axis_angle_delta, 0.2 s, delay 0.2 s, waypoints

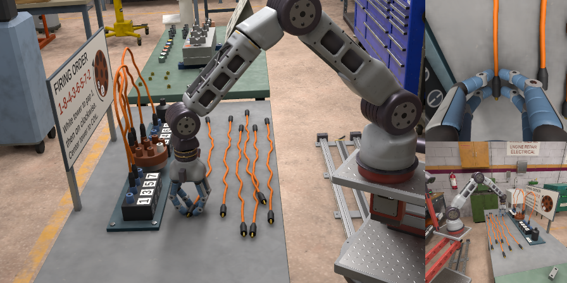R 778 -365 15, 0 0 -100, -35 94 0, 6, tips 18 -10 147, 18 12 146, -18 15 147, -18 -15 147. Base. Camera 1684 408 773, -72 -54 -43, -57 82 -8

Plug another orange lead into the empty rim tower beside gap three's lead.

position: 0.0 0.0 -0.1; rotation: -0.17 0.98 -0.13 0.1; gripper: 0.0; thumb: 0.0 2.7 -1.6; index: 0.0 -3.6 -2.3; middle: 0.0 -3.7 -2.2; ring: 0.0 3.7 -2.2
base: 0.0 0.0 0.0
